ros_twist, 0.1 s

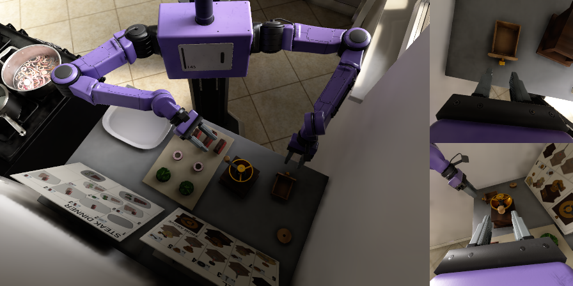R 456 1 199, 52 72 -47, 81 -59 0, 44. L 498 322 83, 31 -15 -94, -44 -90 0, 38. Base. Camera 836 21 1074, -40 0 -92, 3 100 -1

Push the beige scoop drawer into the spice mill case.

right_twist: {linear: {x: 0.000, y: 0.000, z: 0.000}, angular: {x: 0.00, y: 0.00, z: 0.00}}
right_gripper: {position: 0.044}
left_twist: {linear: {x: 0.016, y: -0.003, z: -0.047}, angular: {x: 0.00, y: 0.00, z: 0.00}}
left_gripper: {position: 0.038}
cmd_vel: {linear: {x: 0.000, y: 0.000}, angular: {z: 0.00}}
